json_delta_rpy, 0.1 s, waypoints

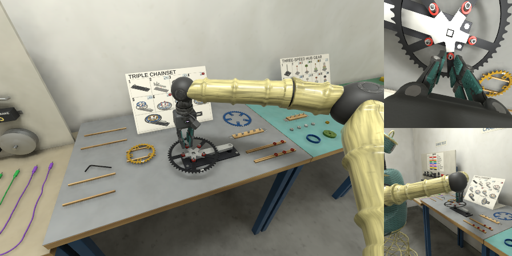R 675 63 921, 1 -1 -100, -38 92 -1, 22. Base. Camera 138 5 1383, 81 5 -59, 6 -100 0

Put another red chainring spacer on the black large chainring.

{"arm": {"position": {"x": 0.0, "y": 0.0, "z": 15.0}, "rotation": {"roll": 0.0, "pitch": 0.4, "yaw": 0.7}}, "base": {"forward": 0.0, "left": 0.0, "turn_left": -0.1}}
